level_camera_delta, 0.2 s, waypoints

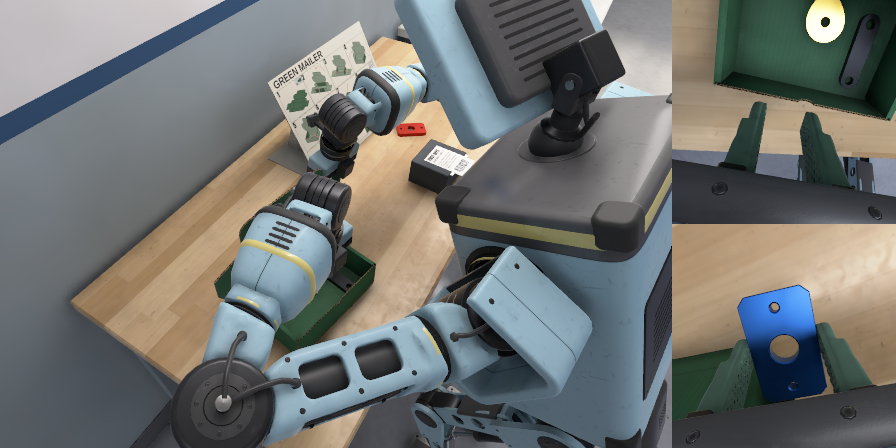R -23 684 716, -16 98 13, 65 1 76, 54. L -31 654 444, -5 100 4, 66 0 75, 30. Base. Camera 834, 0 75 66, 100 0 0

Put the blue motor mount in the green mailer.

R500499499500500500490 L500500500 B498504500
